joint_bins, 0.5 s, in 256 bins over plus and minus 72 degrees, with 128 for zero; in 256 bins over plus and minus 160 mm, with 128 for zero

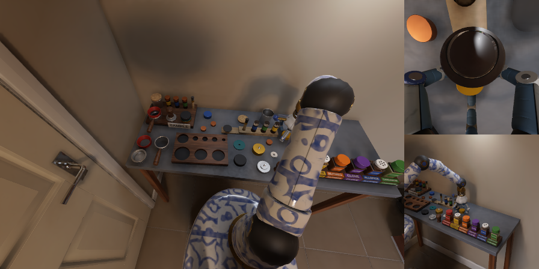R joints 16 47 -11 86 11 48 5, 550 -216 827, 1 0 -100, 81 -59 0, 56, tips 0 -36 138, 32 18 138, -31 18 137. Torso joints 504. Base. Camera 13 159 1519, 58 7 -81, 11 -99 0

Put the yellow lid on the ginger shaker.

128 128 128 128 128 128 128 49 128 129 128 122 124 124 134 125 125 128 128 128 128
